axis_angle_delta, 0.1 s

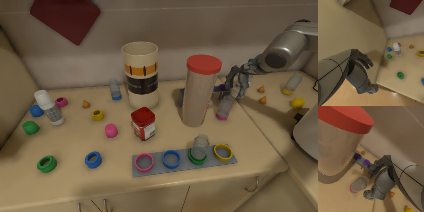R 597 -383 170, -1 -1 -100, 100 -3 -1, 59, tips 12 13 134, 26 88 136, 6 88 135, -11 43 71. L 351 362 402, -1 0 -100, -71 -70 1, 59, tips 12 -13 134, 26 -89 135, 6 -89 135, -11 -43 71. Base. Head -8 42. Camera 137 -12 546, 73 -10 -67, -14 -99 0

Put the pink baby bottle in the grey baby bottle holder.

right position: 1.3 -0.2 -1.0; rotation: 0.21 -0.24 0.95 2.1; thumb: 0.0 0.0 0.0; index: 0.0 0.0 0.0; middle: 0.0 0.0 0.0; ring: 0.0 0.0 -0.1
left position: -0.1 0.0 0.0; gripper: 6.0; thumb: -0.1 0.0 0.0; middle: 0.0 0.0 0.0
base: 0.0 0.0 0.0
head: 0.1 -0.1
